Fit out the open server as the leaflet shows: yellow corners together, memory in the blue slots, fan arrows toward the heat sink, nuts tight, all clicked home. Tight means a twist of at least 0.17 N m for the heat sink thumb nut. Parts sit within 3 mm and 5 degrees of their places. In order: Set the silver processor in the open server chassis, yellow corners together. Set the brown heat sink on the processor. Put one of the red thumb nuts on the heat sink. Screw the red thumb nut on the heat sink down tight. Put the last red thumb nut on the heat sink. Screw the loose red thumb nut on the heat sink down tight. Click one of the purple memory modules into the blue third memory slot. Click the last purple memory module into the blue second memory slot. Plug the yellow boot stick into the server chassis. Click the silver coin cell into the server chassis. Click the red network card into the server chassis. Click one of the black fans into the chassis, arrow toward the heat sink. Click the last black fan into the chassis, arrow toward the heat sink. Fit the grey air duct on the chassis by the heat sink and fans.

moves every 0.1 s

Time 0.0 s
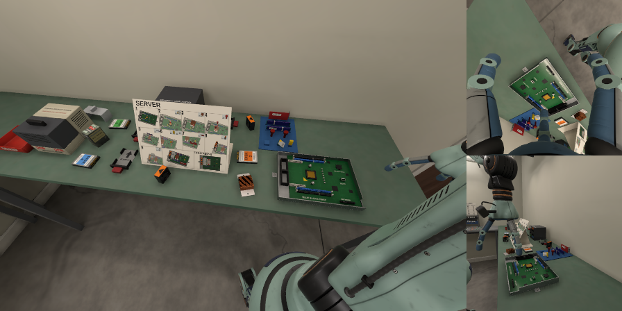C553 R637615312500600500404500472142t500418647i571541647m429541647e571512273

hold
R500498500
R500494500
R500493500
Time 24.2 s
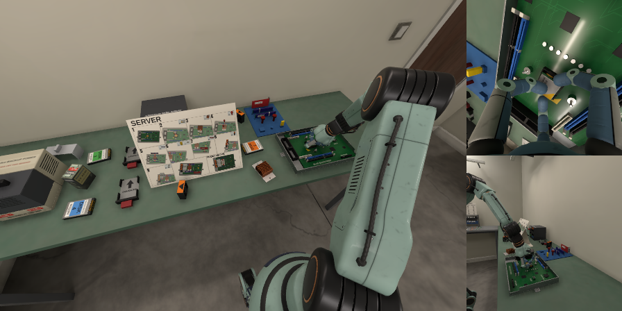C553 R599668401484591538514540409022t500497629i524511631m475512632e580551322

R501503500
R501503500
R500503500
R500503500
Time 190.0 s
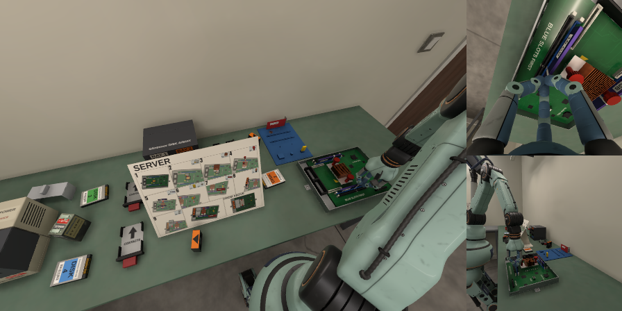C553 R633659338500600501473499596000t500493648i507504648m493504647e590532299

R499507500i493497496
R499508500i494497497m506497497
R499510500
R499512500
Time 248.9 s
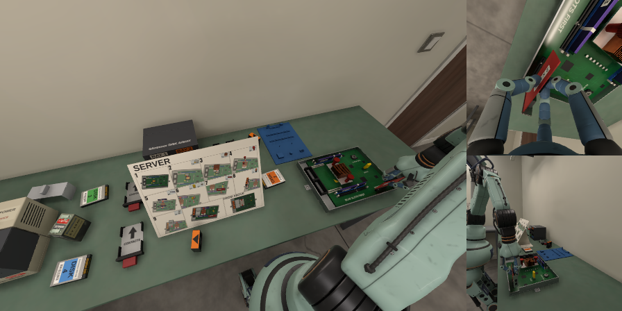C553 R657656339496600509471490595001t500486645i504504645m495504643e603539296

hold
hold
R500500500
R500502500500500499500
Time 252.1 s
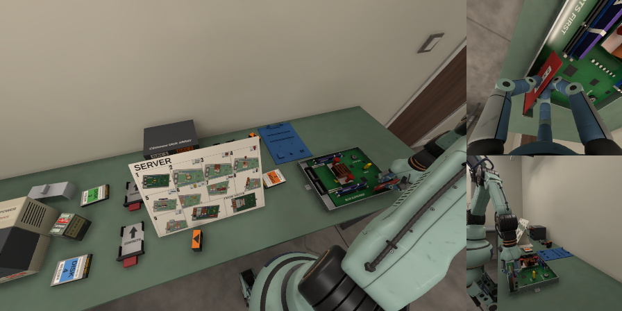C553 R657661339500600508470492595001t500488644i504505645m495505643e604541298

R501512500t500533475
R501509499
R501506499
R501504500
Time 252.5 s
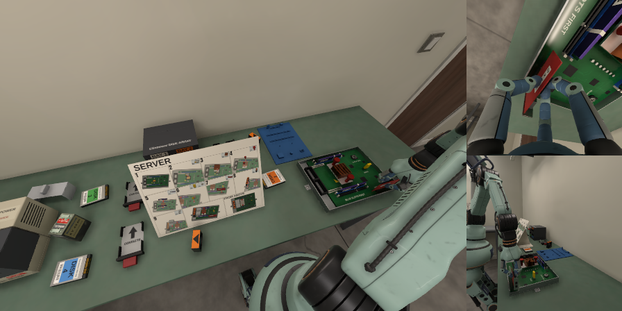C553 R657661339499600508470492595001t500487644i504505645m495505643e604541298

R501504500
hold
hold
R501500500
hold
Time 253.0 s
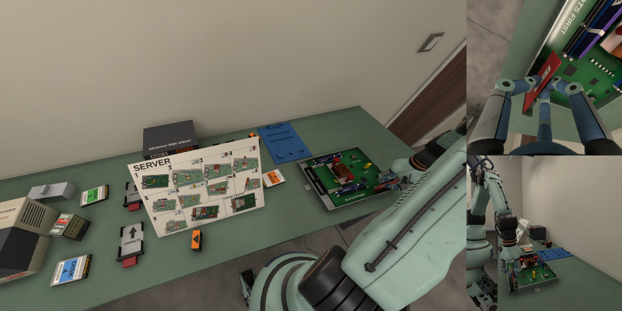C553 R657661339499600508470492595001t500487644i504505645m495505643e603540298

hold
R500501500
R500500500t500534474
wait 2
Ri464476454m534478460
Ri465476454m533478460
R500502500t500519489i480485481m518487483
R500504500t500501500i503500500m497500500
R500505500t500498500i506501500m494501500
Rt500496500i508501501m493501501
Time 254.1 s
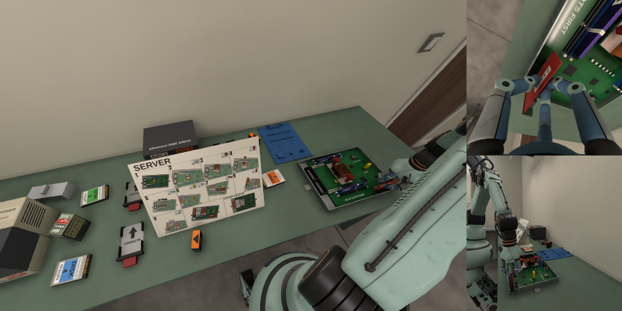C553 R657661339499600508470492595006t500485645i506507645m492507643e604541298

Rt500496500i507501501m493501501
Ri504501501m496501501
Ri501500500m499501500
Rt500501500i503502500m499501500
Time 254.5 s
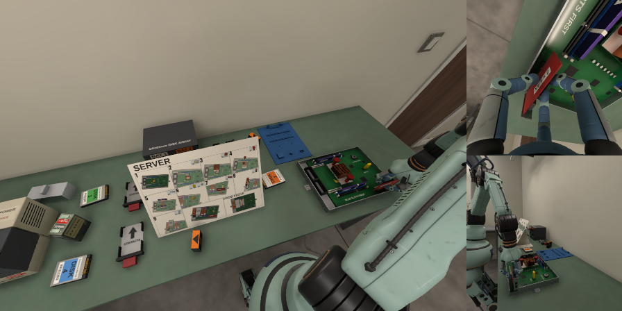C553 R657662339499600508470492595016t500481645i512507646m487507644e604541298

R501496500t500502500i504503500
R501490500i505503500m498501501
R500486499t500499501i504502501m497502502
R499484499
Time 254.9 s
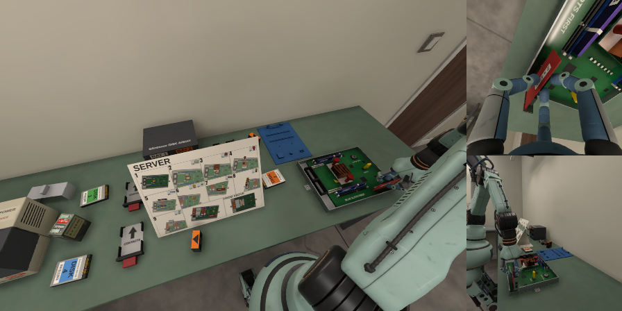C553 R657659339499600508470492595019t500483645i516510646m486508644e602539297

R500484500t500498502
R500486500t500498501m498501501
R500489500m499500501
Rt500499500m499500501
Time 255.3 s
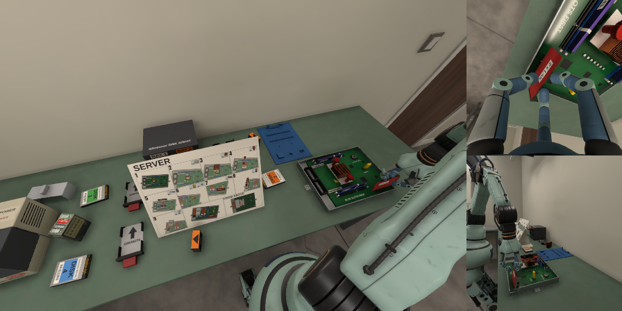C553 R657652339499600508470492595024t500480646i517510646m483510646e600536295

hold
hold
R501500499t500504500i496497500m504498500
R502500498
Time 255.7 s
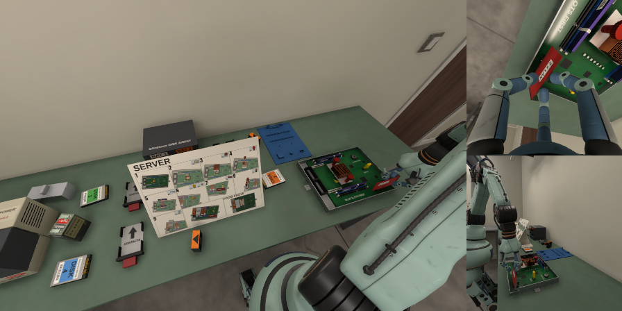C553 R657652338499600508470492595021t500482646i516509647m484509647e600536295

R503501497t500504500m504498500
R503501497t500504500i496498500m504498500
R503501497t500504500i496498500m504498500
R502501497t500504500i496498500m504498500
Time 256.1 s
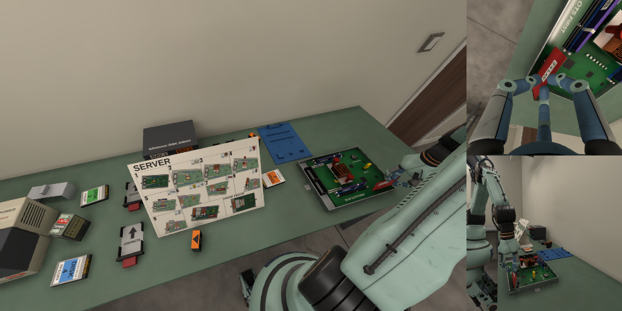C553 R658652337499600508470492595012t500486646i512507647m488507647e601537295

R502501496t500504500i496497500m505497500
R503501496t500504500i496497500
R502502498t500504500i496497500m505497500
R500504500t500504500i495498500m505497500
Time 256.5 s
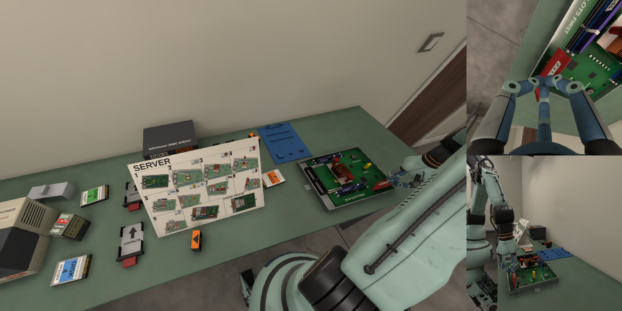C553 R659653336499600508470492595002t500491646i508504647m492504647e602537294

R500505501t500505500i496498500
R500504500t500503498i495498497m505497497
R500504500t500505498i493496496m507496496
R500504500i493496496
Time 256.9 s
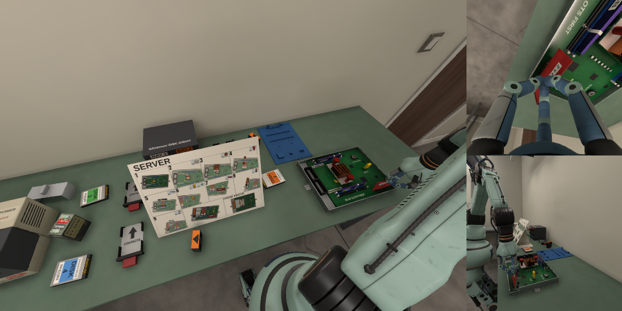C553 R659655336499600508470492595000t500492647i507504647m494504647e603538295

R500505500t500505498
R500505500
R500505500
R500505500
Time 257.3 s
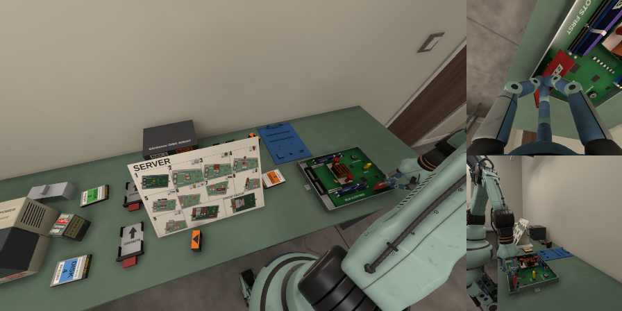C553 R659657336499600508470492595000t500493647i506504647m494504648e603539295

R500505500
R499504500
hold
hold
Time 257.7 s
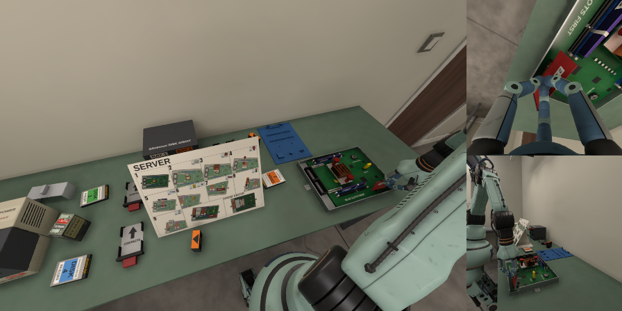C553 R659658336499600508470492595000t500493647i506504647m494503647e604539296

R500497500
R500493500
R501491500
R500491500
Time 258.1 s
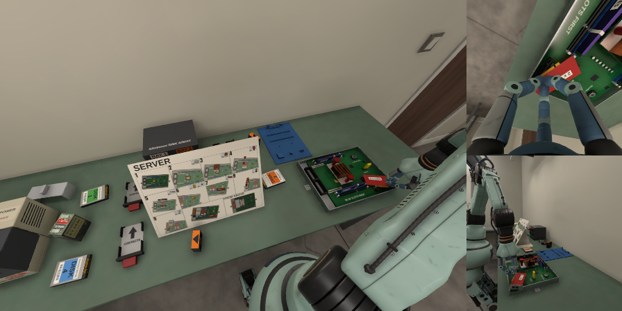C553 R659655336499600508470492595000t500493647i506504647m494504648e603538295

hold
R500498500
hold
hold
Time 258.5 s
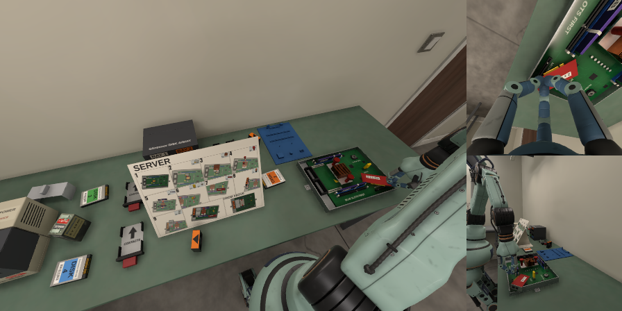C553 R659654336499600508470492595000t500493647i506504647m494504648e602537295

R500502500
R500503500t500504498
R500504500i494497497
R500504500
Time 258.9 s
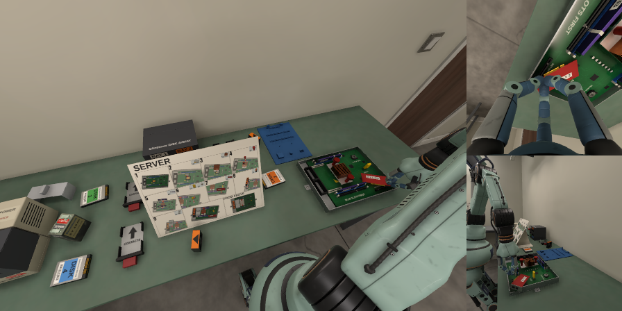C553 R659656336499600508470492595000t500493647i507504647m494504648e603538295

R500505500
R500504500
R500504500
R500504500
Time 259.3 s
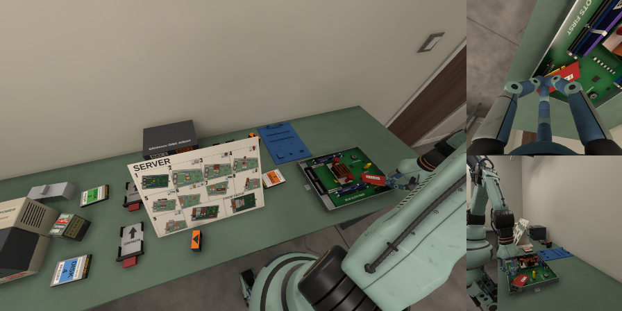C553 R659658336499600508470492595000t500493647i507504648m494504648e603539295

R500504500
R500504500
R500504500m506496497
R500504500
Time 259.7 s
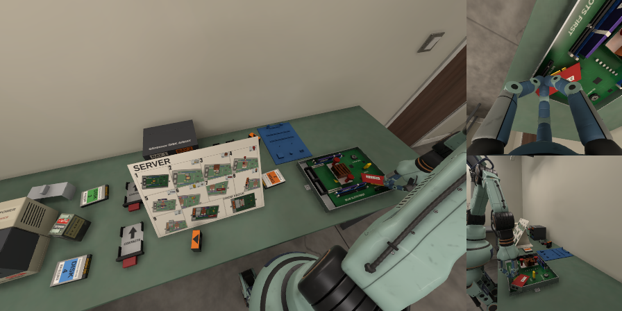C553 R659659336499600508470492595000t500493647i507504648m494504648e604540296

hold
R500500500
R500495500
R500490500
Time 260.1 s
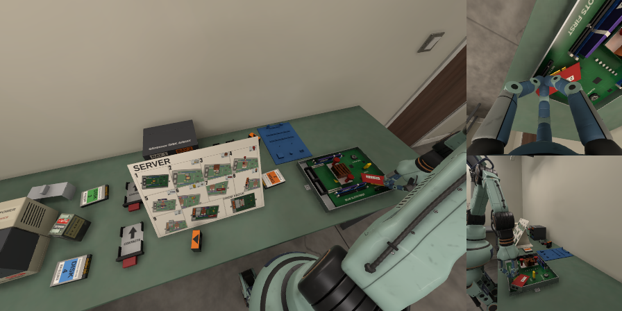C553 R659658336499600508470492595000t500492647i507504648m494504648e604540296

R500488499
R500489499
R500493500
hold
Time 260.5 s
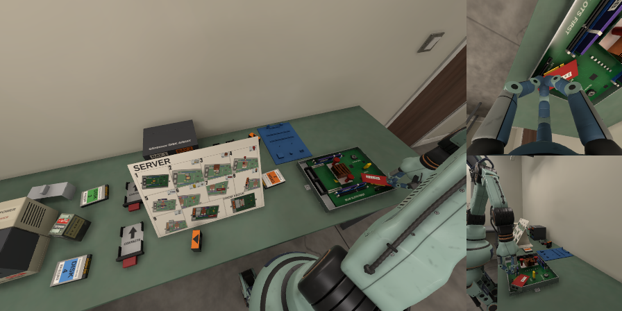C553 R659654336499600508470492595000t500492647i507504648m494504648e602537295

hold
hold
Rt500516488i507504500m493504500
Rt500521485i506504500
Rt500520485i514508505m486508505
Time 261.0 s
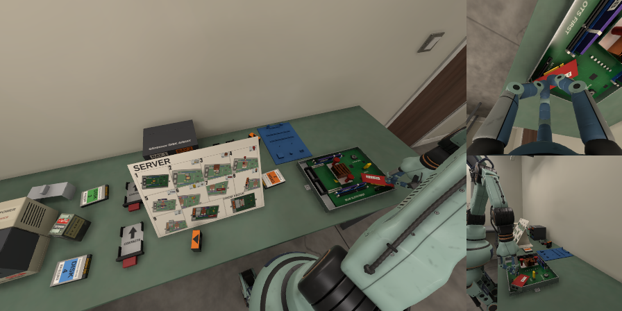C553 R659654336499600508470492595007t500506638i512508648m488508648e602537295

Rt500518483i514507505m485507505
Rt500516481i514507504m486507504
Rt500514480i514508503m486508503
Rt500509483i514508502m486508502
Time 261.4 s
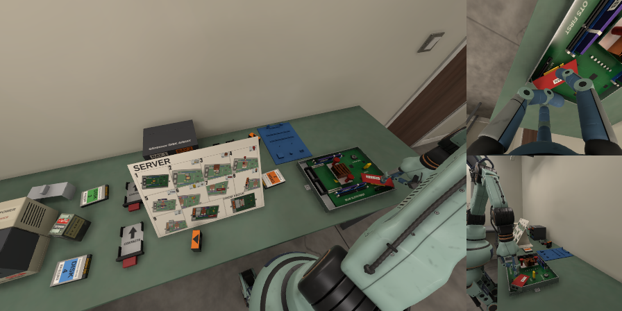C553 R659654336499600508470492595046t500526615i529517653m471517654e602537295

Rt500502495i514508501m486508501
Rt500499498i514508500m486508500
Rt500499499i514508500m486508500
Ri514508499m486508499
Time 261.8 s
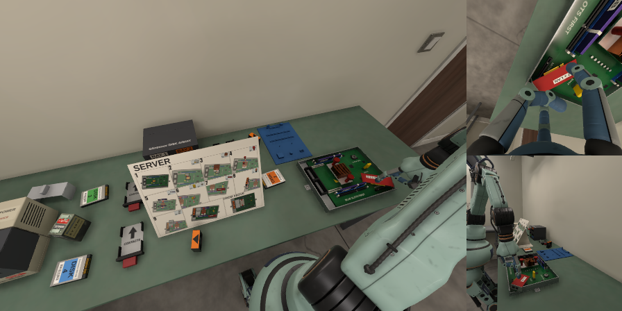C553 R659654336499600508470492595072t500527610i545526654m454526654e602537295

Rt500500497i513507498m488507498
Rt500500497i511506498m490505498
Rt500500497i510506497m491505497 B500496500
Rt500500497i509505497m491505497 B500488500
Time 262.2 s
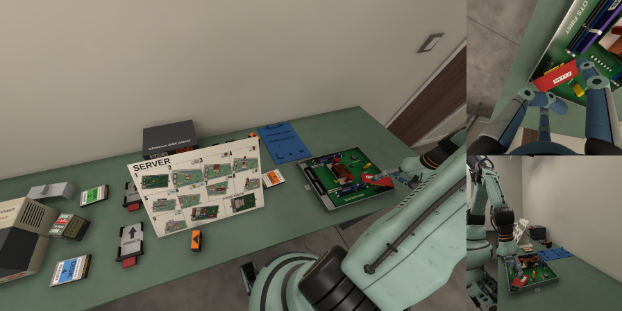C553 R659654336499600508470492595091t500527606i558534652m443533652e603537295

Rt500500496i508505497m492505497 B501480501
Rt500501496i509505496m491505496 B501473501
Rt500501496i508504496m492505496 B501470501
B501469501
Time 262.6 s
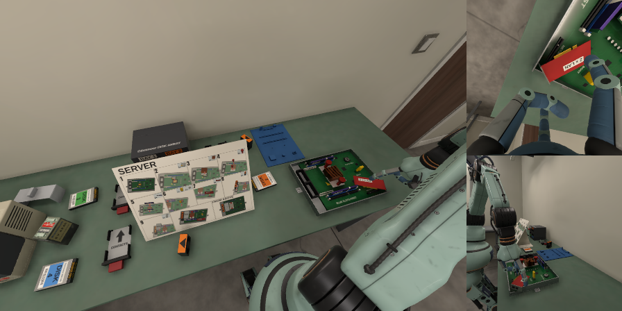C553 R659654336499600508470492595106t500528601i568539648m433539648e601537294

Rt500500498 B501472501
Rt500499498 B501477501
B500483501
Rt500499498 B500491501
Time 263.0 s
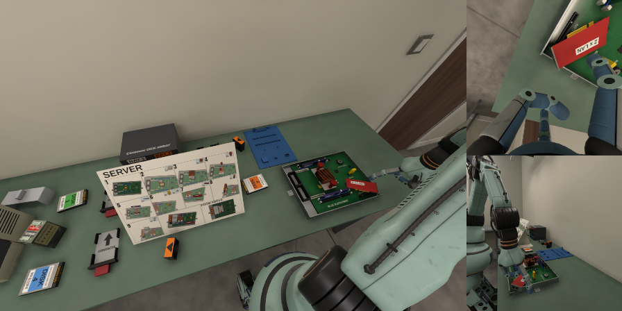C553 R659655336499600508470492595109t500527599i570540646m431540647e601538294

Rt500499498
hold
hold
hold
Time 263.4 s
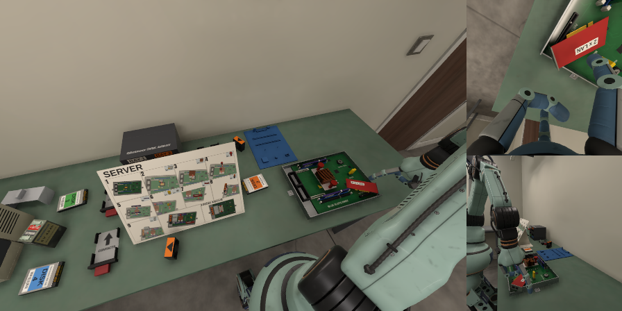C553 R659654336499600508470492595108t500526597i570540646m431540647e603537295

hold
Rt500500501
Rt500501501
Rt500501501
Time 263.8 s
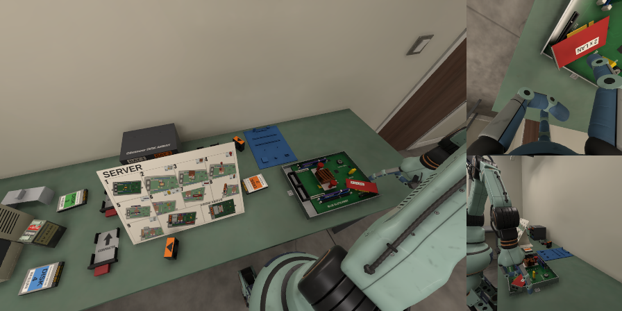C553 R659654336499600508470492595109t500527598i570540646m431540647e602537295

Rt500501502
Rt500501502
R497499500496502499500t500500501
R492497500491505497500
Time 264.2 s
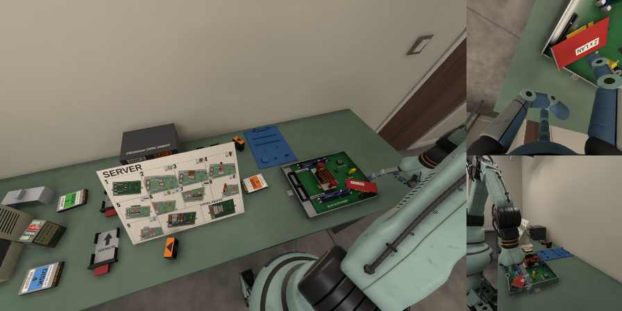C553 R658654336500600504472496596109t500528600i570540646m431540647e602537295

R486496501485509495500
R481495502478513493500
R480493502474515493500
R480493502473515494500
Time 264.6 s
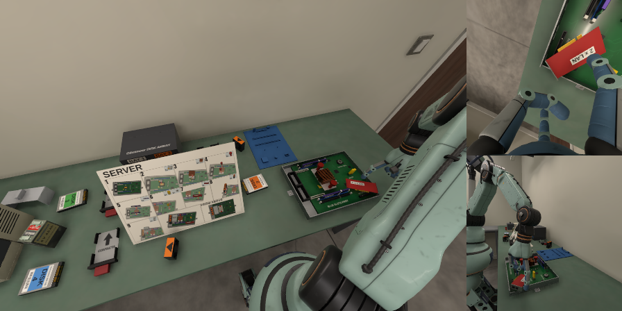C553 R651651335507596472491529595109t500527599i570540646m431540647e596539303

R481494502473515496500t500500501
R480495501472515498500t500501501
R480495501472516499500t500501502
R481496501473516501500
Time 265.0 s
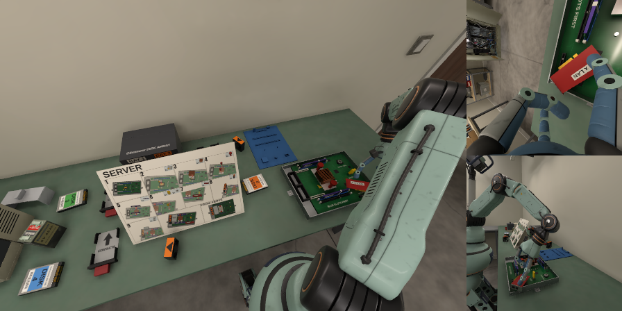C553 R643649335501579439510560579109t500528601i570540646m431540647e595553316

R483499500474515503500t500500502
R485504500474514504500
R488511499481511504500
R491519499491506502500t500500498
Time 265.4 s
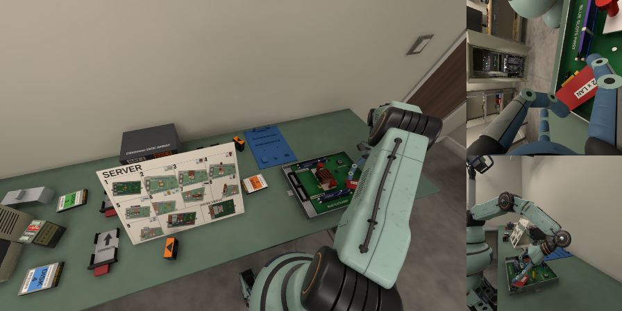C553 R636649334485554417521584551109t500528603i570540646m431540647e600575324

R494516499t500500497
R497508499500500501500
hold
hold
Rt500500501i498499500
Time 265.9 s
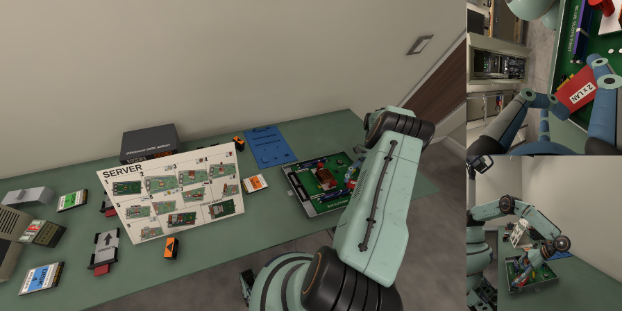C553 R634653334483552416520585549109t500528600i569539647m431540647e600579325

hold
hold
Rt500500501
Rt500500502
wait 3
Rt500500498
Rt500500497
hold
hold
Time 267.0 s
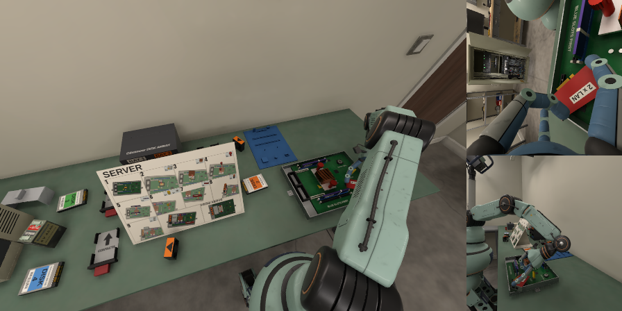C553 R634653334483552416520585549108t500528600i568539646m431540647e600579325

hold
R500502501499500500500t500500501
R500505501498499499500
R500506501
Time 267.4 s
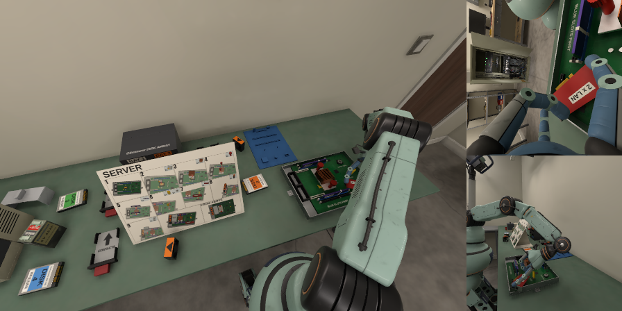C553 R634654334484551415521586548108t500528600i568539646m431540647e600580326

R500506501t500500501
R500506500t500500502
R500506500
R500505500
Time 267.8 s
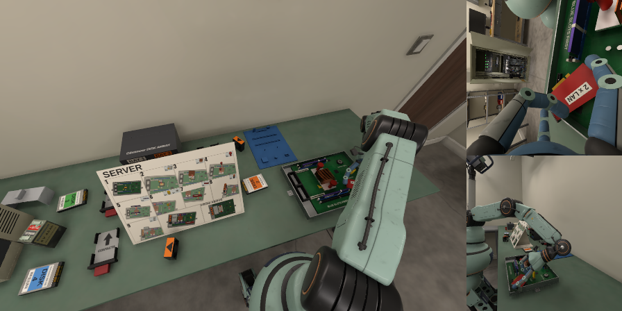C553 R634657334484551415521586547108t500528603i568539646m431540647e600582326

R500505500
R500505500t500500498
R500504500
R500503500
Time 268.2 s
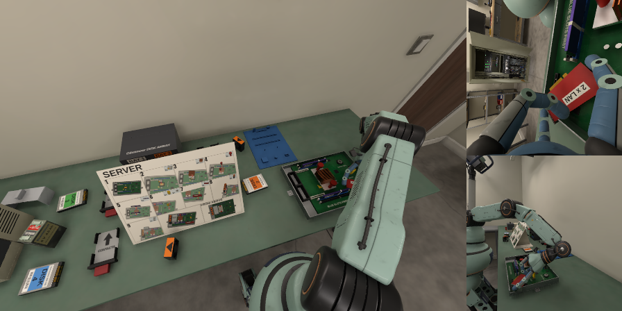C553 R634659334484551415521586547108t500528601i568539646m431540647e600584326

R500502500
R500502500
hold
R500501500i500501500
Rt500500501i500502500
Ri500504500
R500501499t500500501i501505500
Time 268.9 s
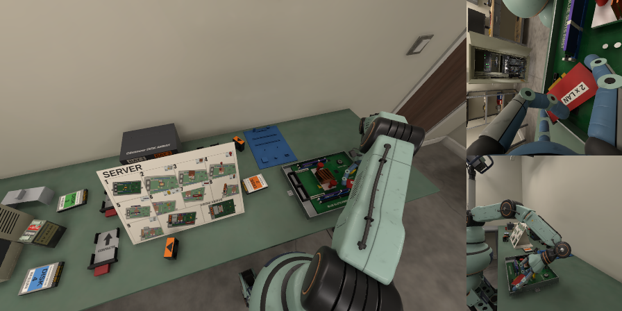C553 R634660334484551415521586547108t500528601i567538647m431540647e601584326

Rt500500501i501506500
R500500500500500500500i501507499
Ri501508498
Rt500500498i502508497
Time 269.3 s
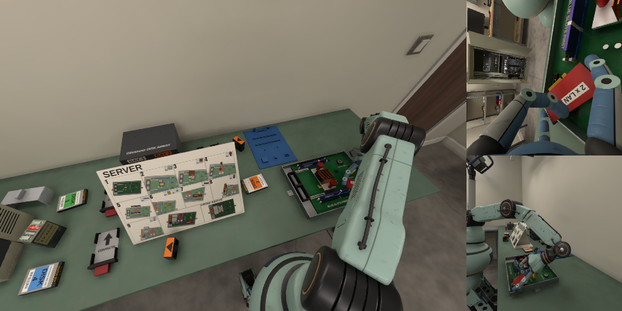C553 R635659334483551416520586548108t500528602i567539648m431540647e601584326

Ri502507496
Ri503507496
Ri503506496
Ri503505497
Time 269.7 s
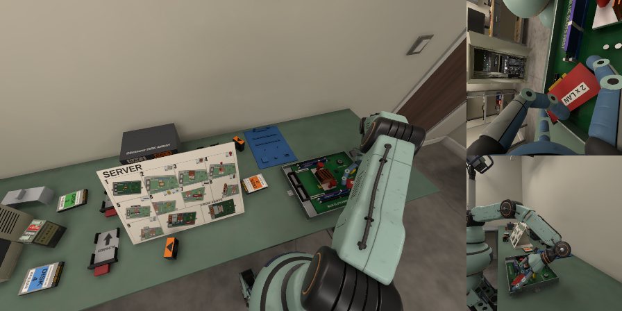C553 R634659334484551415520586548109t500528600i568541645m431540647e601584326

R500501500499500499500i503504498
Rt500500501i503502501
Ri500500503
Rt500500501i497497504
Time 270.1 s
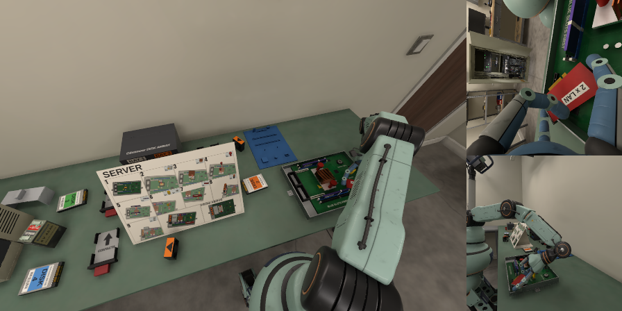C553 R635659334484550415520586547109t500528601i569539646m431540647e601584326

Rt500500501i497499503
Rt500500501i496499502
R500501500t500500501i497501500m503498500
Ri498501498m506496500
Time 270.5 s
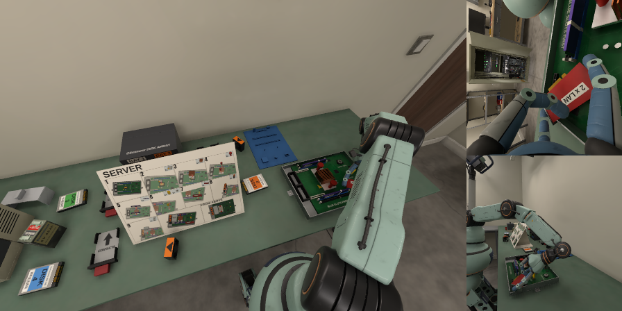C553 R634660334484550415520586547105t500528602i566537649m433539647e601585326

Rt500500498i503505495m507496500
Rt500499498i507508493m508496500
Ri506507493m509495500
Ri501505495m509495499
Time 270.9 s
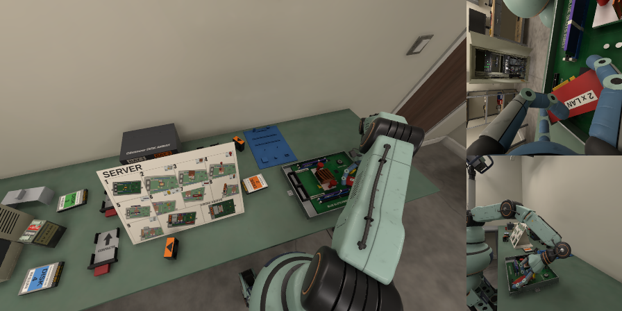C553 R635660334484550415520586547100t500528600i569540643m441534647e601585327

Ri498503497m510495499
Ri498503498m511495499
Ri499503498m512496500
Rt500501501i500503498m511499502
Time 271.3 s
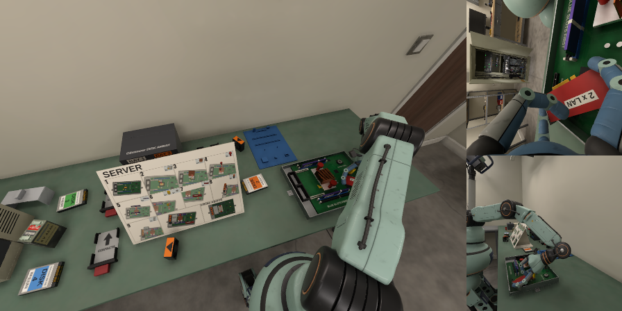C553 R635660334484550415521586547097t500527600i568541641m445530645e601585326

Ri498502498m510502503
Rt500501502i497502499m508504504
Ri496501498m507506503
Ri496500499m506507502
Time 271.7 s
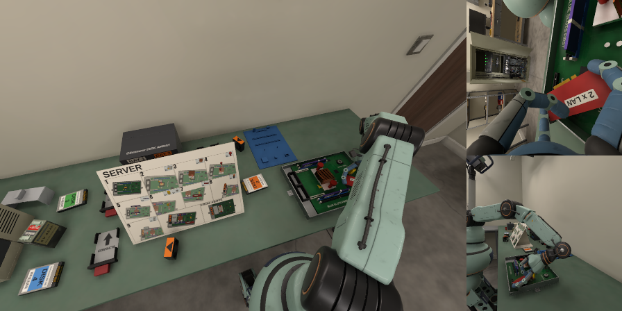C553 R635660334484550415521586547097t500529603i564542639m444533649e601585326

Ri496500499m505507500
Rt500499498i501500500m499508500
Ri501500500m498505501
Rt500499498m500503502
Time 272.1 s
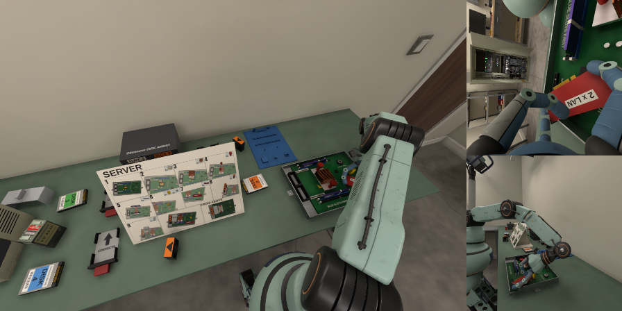C553 R635660334484550415521586547100t500528601i563542638m440538649e601585326

Rt500500499m501499503
Rm500498502
Rm497499501
Rt500500501m493502499
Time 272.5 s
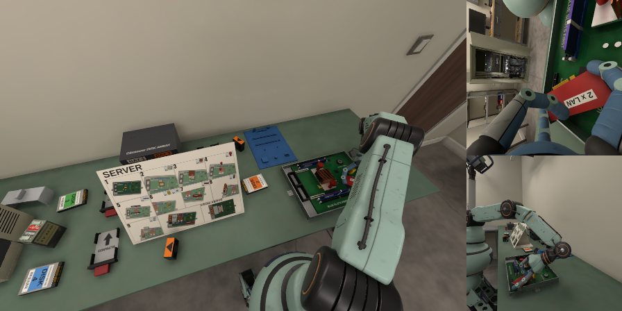C553 R635660334484550415521586547103t500528600i563542638m435536650e601585326

Rm489506496
Rm488509493
Rt500500501m494506496
Rt500500501m502500499
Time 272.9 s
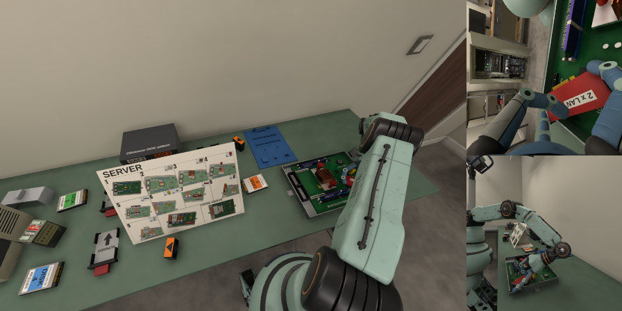C553 R634660334484550415521586547111t500528601i563542638m425544645e601585326

Rm505497501
Rm505497501
Rt500500498
R500499500m501499500
R500497500
